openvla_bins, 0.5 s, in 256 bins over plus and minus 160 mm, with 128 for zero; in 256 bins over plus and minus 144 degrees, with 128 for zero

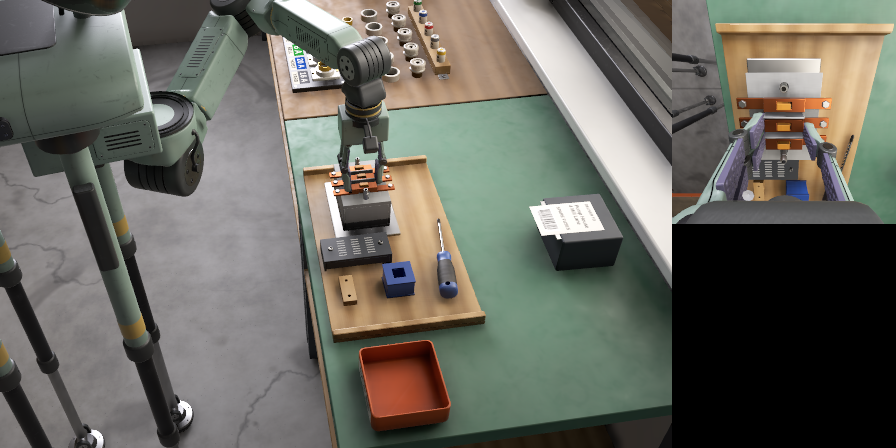R 49 -91 1414, 1 72 69, 99 -11 9, 48. Base. Camera 1012, -1 -72 -69

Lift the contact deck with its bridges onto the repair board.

127 99 100 128 128 128 80 128 128 128
